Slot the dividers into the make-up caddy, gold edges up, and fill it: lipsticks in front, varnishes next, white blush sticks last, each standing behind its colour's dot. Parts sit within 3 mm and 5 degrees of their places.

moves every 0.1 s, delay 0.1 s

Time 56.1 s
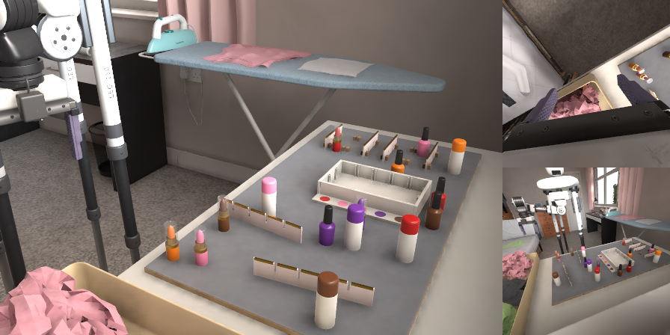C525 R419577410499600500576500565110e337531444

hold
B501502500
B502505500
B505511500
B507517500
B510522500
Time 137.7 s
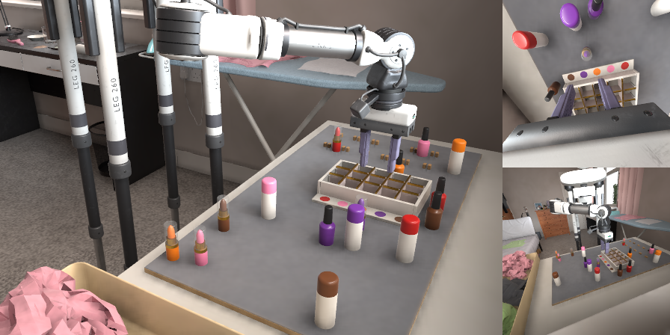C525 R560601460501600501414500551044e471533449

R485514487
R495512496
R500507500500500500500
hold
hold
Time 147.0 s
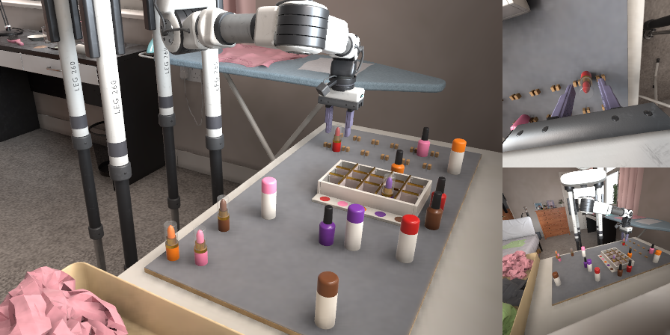C525 R559619553500600500414500551044e523536474

hold
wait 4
R500500500500500500495
hold
hold
R499489499
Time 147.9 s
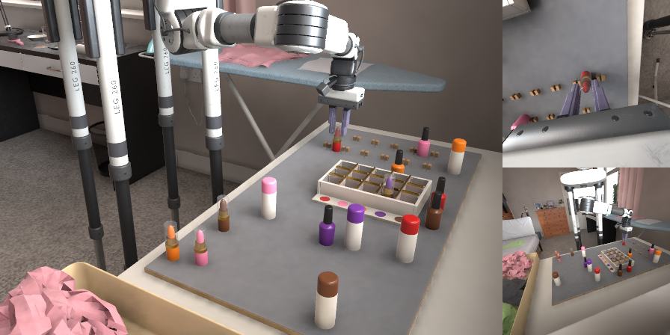C525 R559619553500600500414500551023e523536474

R499476497
R498463492
R497456485e480476489
R495456475e471475484
R493461466e464480480
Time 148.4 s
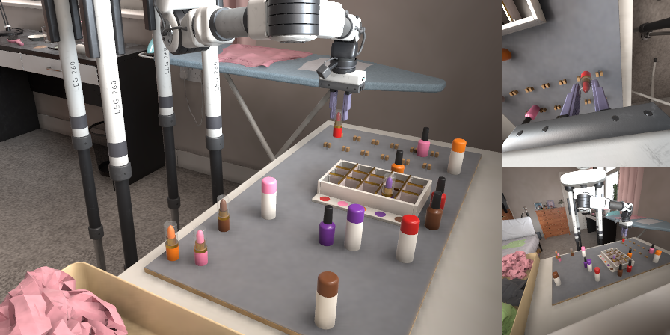C525 R558607551500600500414500551023e518528471

R491470458e458487477
R491479453e455493477
R490488450e453498478
R489493448e453503480
R489497447e454505483
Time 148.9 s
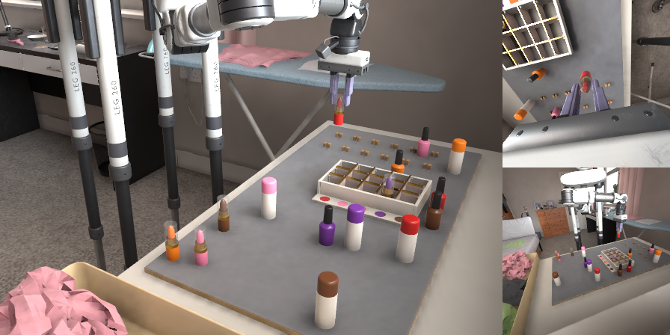C525 R554590527500600501414500551023e495522459

R489499447e454505486
R489500448499500499500e456504490
R489502449e459507492
R491507455e467509494
R493513464e476510496
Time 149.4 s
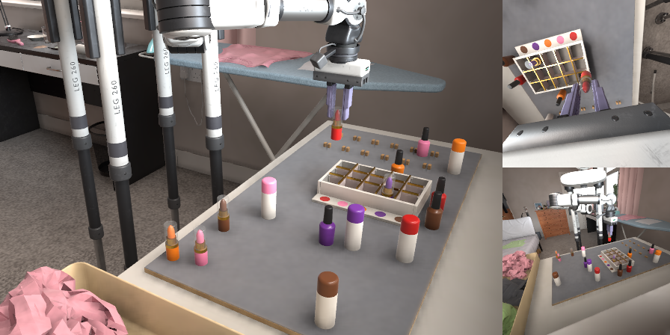C525 R548589502500600500414500551023e471525451

R496514480
R499512493
R500506500
R500502501
hold
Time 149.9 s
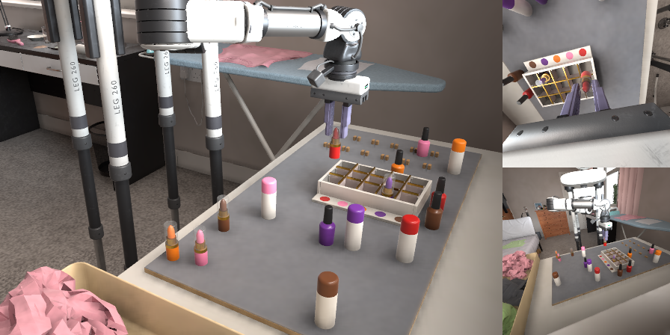C525 R546595489500600500414500551023e465529450

hold
hold
R501509500
R502519500
R501531500e505516498
R500539500e505518498
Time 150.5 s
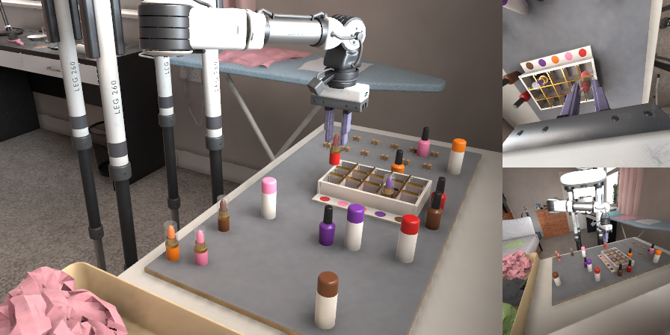C525 R546599489500600500414500552023e466532449

R500538500e504517498
R500531500e504514499
R500519500
R500509500500500500510
R500503500500500500509
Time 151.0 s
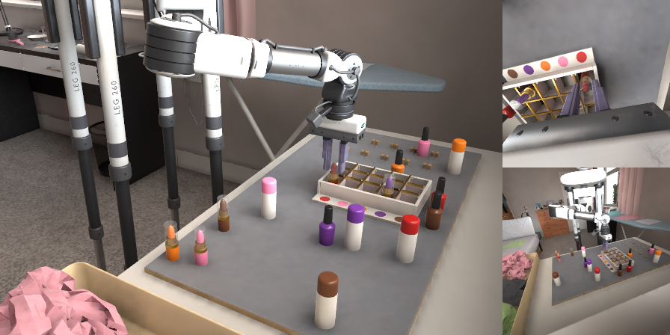C525 R546616489500600500414500551023e468540448

hold
hold
hold
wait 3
R500488500
R499477499
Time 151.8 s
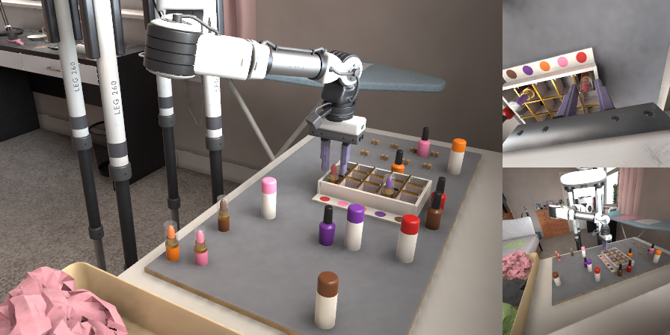C525 R546617489500600500414500551032e468540448

R492471495500503500500
R483471489500506500512e473483501
R469480482500510500500e459486503
R459491476500513500500e449492506
R455498473501515500500e442497509
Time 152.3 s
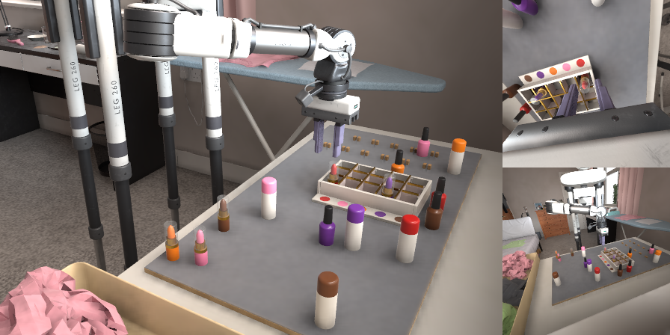C525 R539604485501600500419501559039e457533449

R455500473501515500500e443497513
R454500473500515501500
R454500473500515501500
R454500472500515501500e449499523
R455501472500515501500e451496526
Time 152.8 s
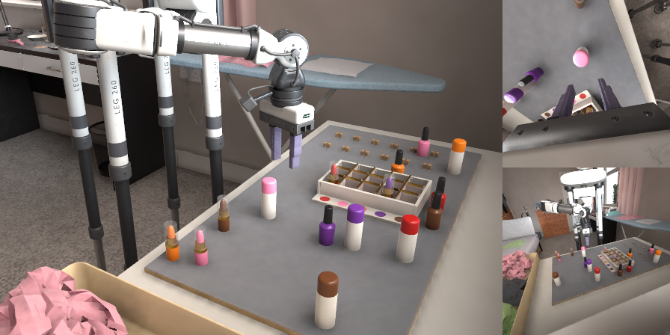C525 R515603470501600500438500579044e426532456

R455500472500515500500e455497529
R455500473500515500500e459499530
R459502475499514501500
R465506479499511501500
R479509487500506500500
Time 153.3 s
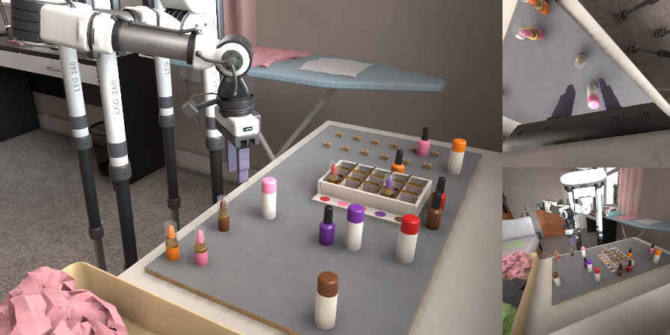C525 R491604456500600500462500592044e403532471

R493510495
R500506500
R501502501
hold
hold
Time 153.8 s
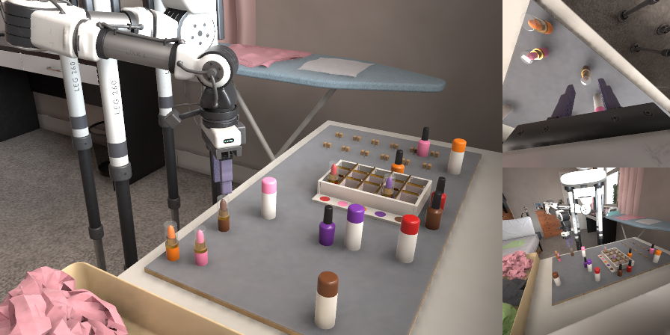C525 R486607452500600500467500594044e399534474

R501509500
R501518500
R500524500e503509496
R500525500
R500518500
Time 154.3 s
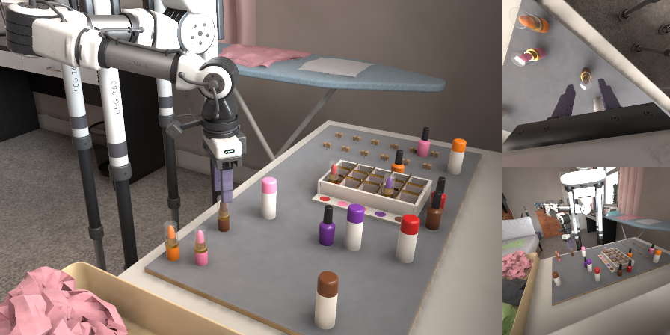C525 R486614452500600500467500594044e400537473

R500510500
hold
hold
R500500500500501500475
hold
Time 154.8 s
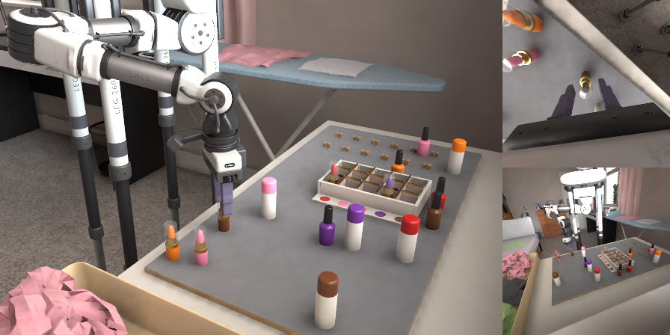C525 R486619452500600500467500594044e400540472

hold
hold
hold
hold
hold
R500500500500500500495
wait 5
R501489500
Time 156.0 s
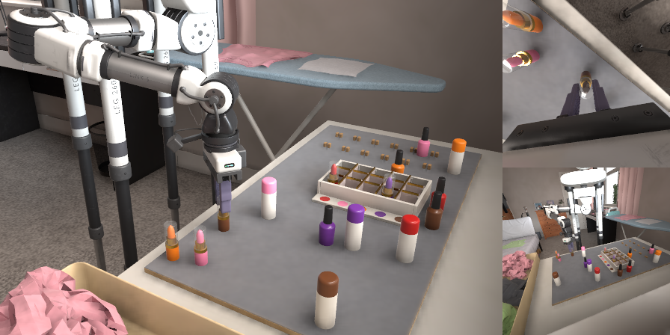C525 R486619452500600500468500595023e400540472

R503476500
R508464501
R515457503e512475495
R525458504
R535463505500501500500
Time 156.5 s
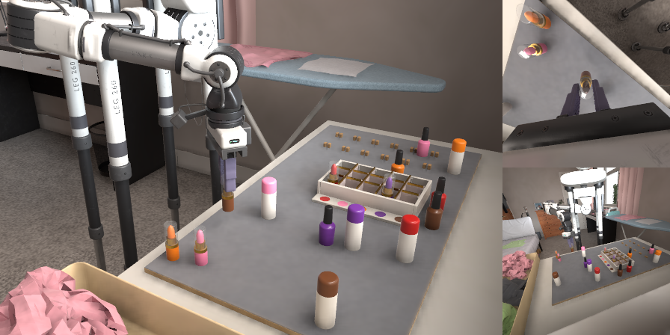C525 R489605453500600500468500595023e402532472

R542472506
R547479507500501500500e542488475
R550486507500501500500e546488476
R551491507500502500500e548491478
R551495508e550496480
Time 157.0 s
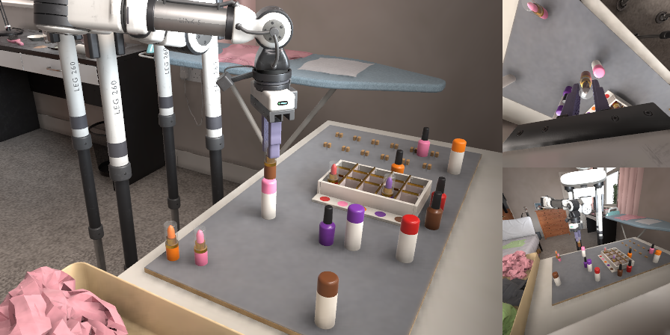C525 R512591456500600500469500595023e422524460

R552498508500501499500e551499483
R552499507500501499500e552500486
R552500507e552499490
R552500508500501500500
R552500508500502499500
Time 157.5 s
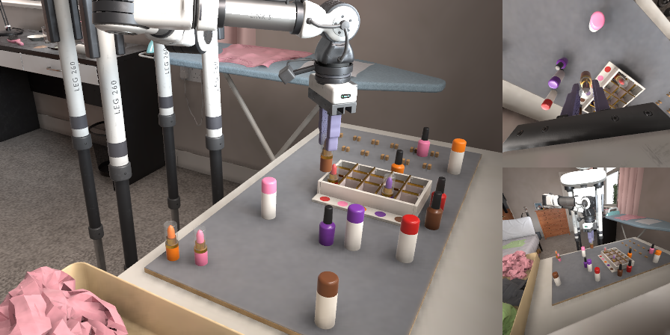C525 R540589461500600500472500596023e450523452

R552500507
R552500507499501499500e551501503
R552500508499502500500e552502506
R550501508e549505508
R544507506500501499500e543507509
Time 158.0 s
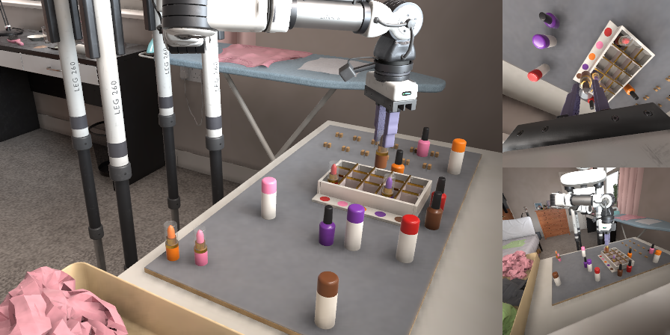C525 R568589465500600500475500597023e478525452

R535512504
R519514502
R506511500
R500507499
hold
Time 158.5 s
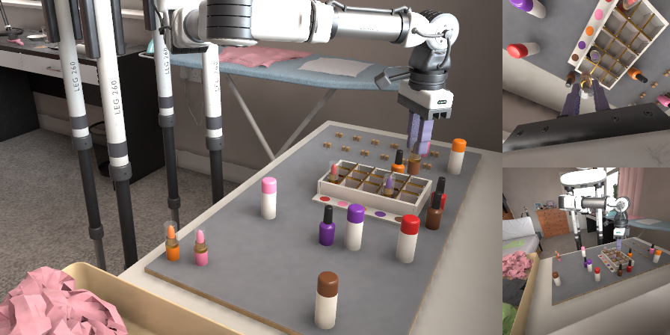C525 R582595468501600500475500597023e493529456

hold
hold
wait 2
R499508501
R499519502
R500532501e502515498
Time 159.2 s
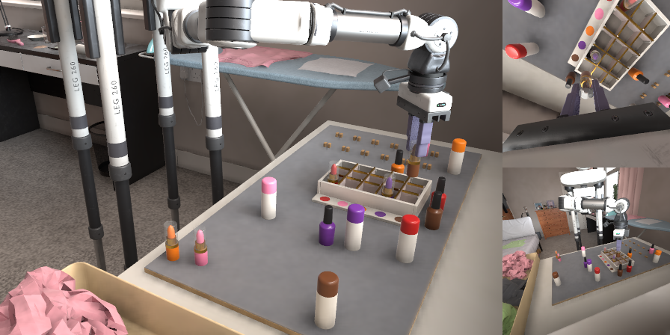C525 R582597468501600500475500597023e493530455

R500540501501500500500e502518498
R500538500e504517499
R500531500
R500519500
R500509500500500500510
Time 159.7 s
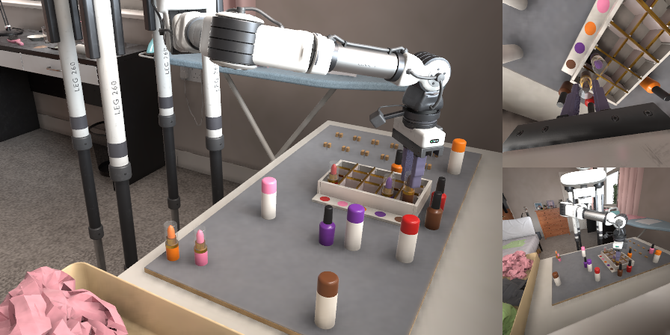C525 R582615468501600501475499597023e494539455

R500502500500500500509
hold
hold
hold
hold
hold
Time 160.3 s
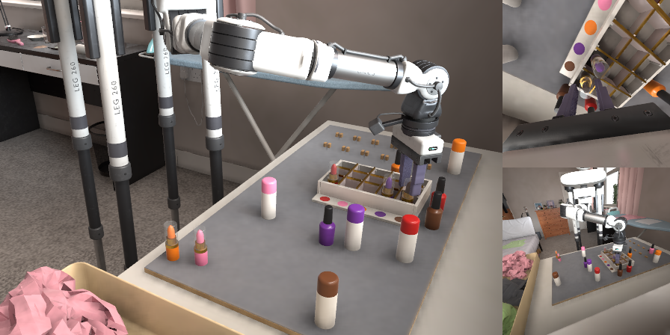C525 R582617468501600501475499597032e494540454

hold
R500488500
R499475500
R498462499e496478501
R493458498500500500512
R478467492
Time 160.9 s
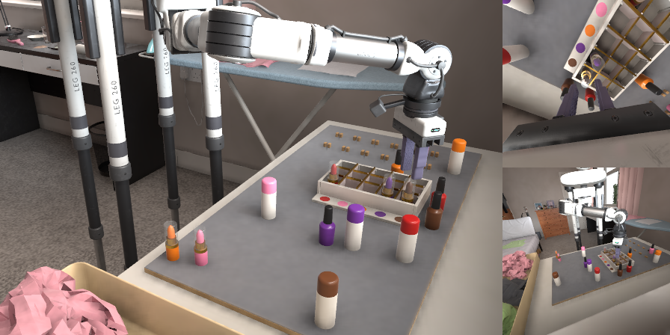C525 R581605468501600501475499597032e493535455

R462481484
R452492480e453490491
R449498480500500501500e450492493
R448501480e448496495
R449501479e449498498
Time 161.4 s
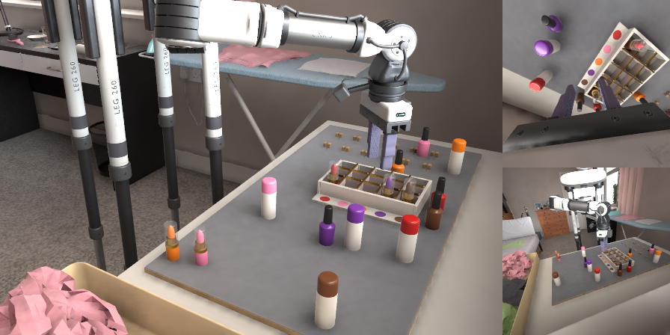C525 R559598459501600500476500597044e473528451

R449500478e449496502
R448500479e449497505
R448500479e451500507
R449500479e452500510
R449500479e453499513
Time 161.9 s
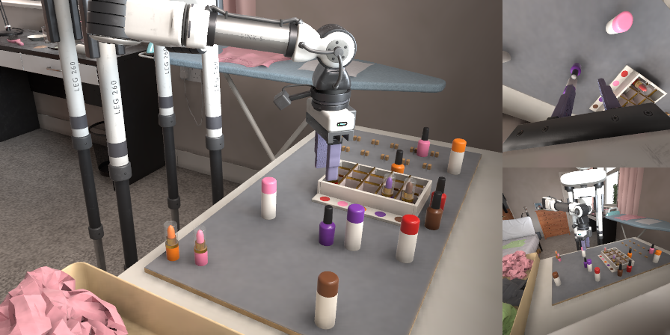C525 R532598447501600501475500597044e445527452

R448500479e454498516
R448500479
R449501479499500501500
R449500479e461501521
R449500479e464500522
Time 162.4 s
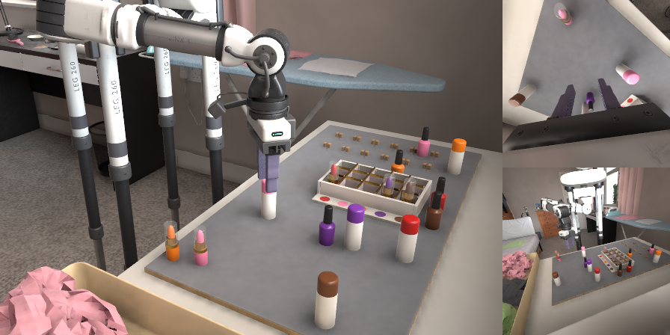C525 R504598436500600500475500597044e420528460

R449502479e467502522
R451506479e470505521
R459515483e478508516
R470522488
R485520493
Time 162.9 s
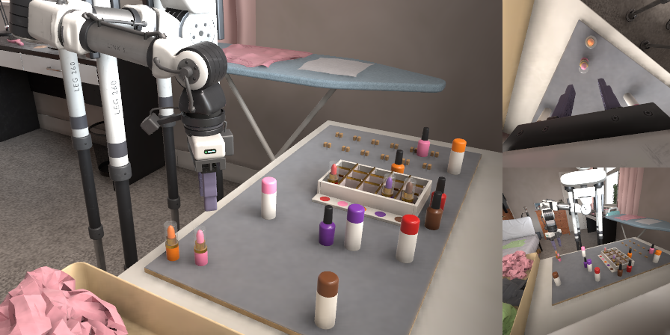C525 R480602426500600500476500597044e404530471

R495514497
R500507500
hold
hold
hold
R500509501
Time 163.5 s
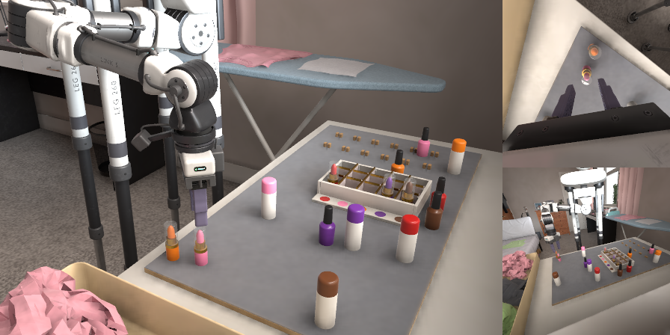C525 R477607424500600500476500597044e402534471

R499518502
R499524501
R500525500e500509498
R500519500
R500510500
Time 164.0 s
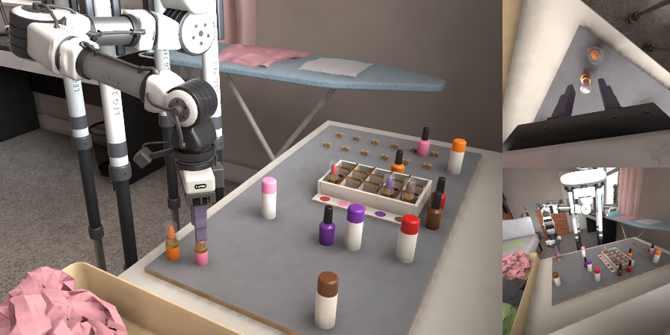C525 R477616425500600500476500597044e402538471

hold
R500501500
R500500500500500500475
hold
hold
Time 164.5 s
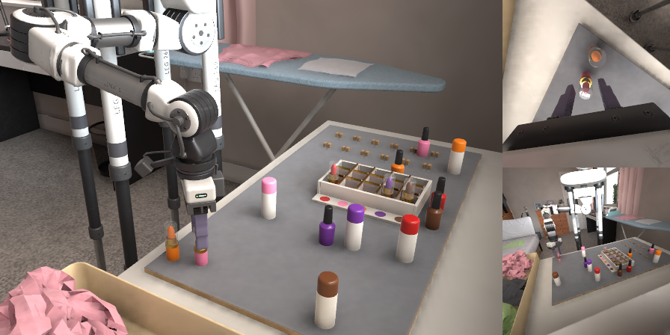C525 R477619425500600500476500597044e402539470

hold
hold
hold
hold
R500500500500500500495
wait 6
R500489501
R502477502
R507464505
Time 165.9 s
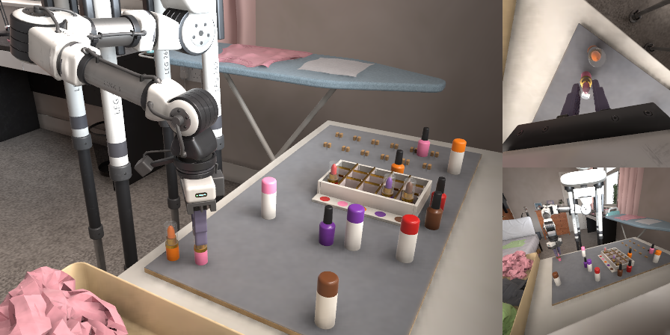C525 R477618425500600500476500597023e402538471

R513457509e504476501
R520457515e508474499
R528462521e511478496
R534471526e515483492
R538479529e520487488
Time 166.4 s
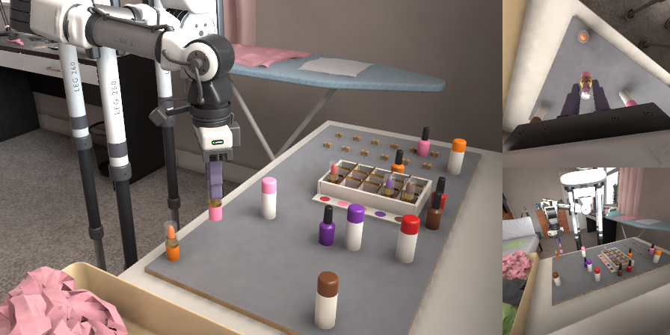C525 R485597431500600500476500597023e405527470

R540486530e524489486
R541491531e528491484
R542495531e531492483
R542498532e534493483
R542500532e536494484
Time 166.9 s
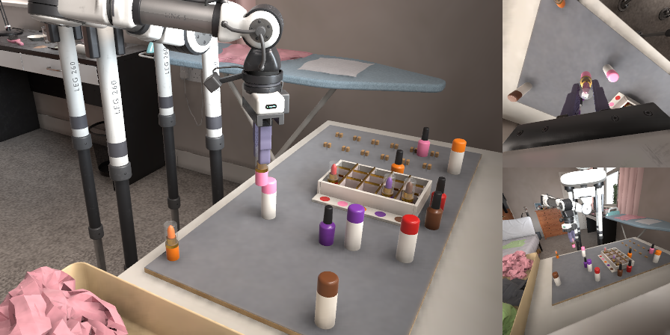C525 R507589447500600500476500597023e419521463

R542500532e539497484
R542500531e542498485
R542500531e545495488
R542500531e546496490
R542500532e547507489
